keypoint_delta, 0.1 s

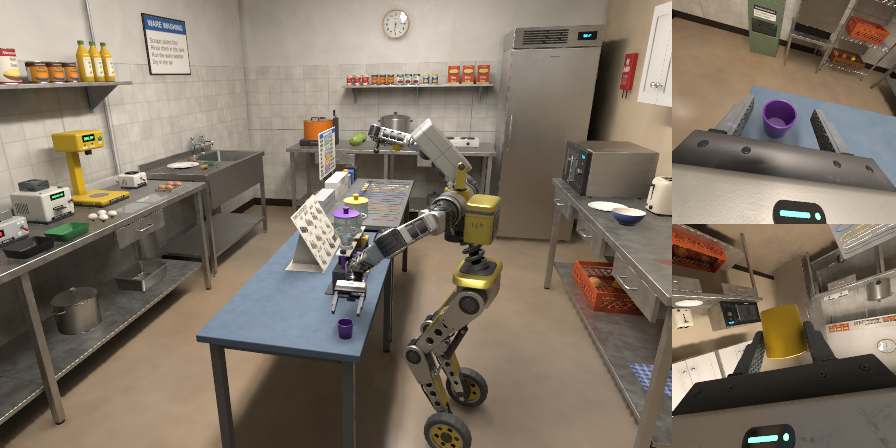R 326 363 2435, 64 41 66, -72 0 70, 53. L 21 789 1382, -21 41 -89, -97 0 23, 80. Base. Camera 875, -1 32 95, 100 2 0

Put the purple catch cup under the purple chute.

R500500500494499507508499493 L500500500500500500500500500 B500500500
